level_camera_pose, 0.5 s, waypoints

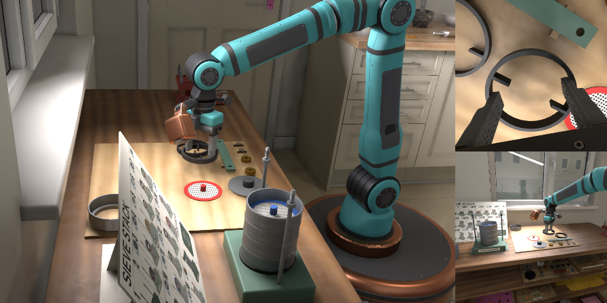R -32 582 1180, 0 100 0, 80 0 -60, 69. Camera 647, 3 44 90, 100 -7 0
R492645545500600500580500440069

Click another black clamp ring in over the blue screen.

R495640538500600500580500440082
